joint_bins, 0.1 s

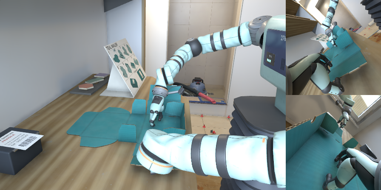R joints 69 40 -80 91 85 -43 9, 479 -11 1, 0 0 -100, 37 93 1, 26, tips 13 12 91, 13 66 91, 5 36 62. L joints 41 66 -50 85 144 -55 -64, 483 257 24, 9 -29 -95, -27 92 -30, 24, tips 15 -14 90, 13 -66 91, 5 -36 63. Torso joints 276. Base. Camera 446 764 416, 11 -93 -35, -99 -12 0

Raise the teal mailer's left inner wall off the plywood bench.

128 128 128 128 128 128 128 92 128 128 128 128 128 128 128 128 128 128 128 128 128 128 128 128 30 128 128 128 128 128 128 128 128 128 128 128 128 128
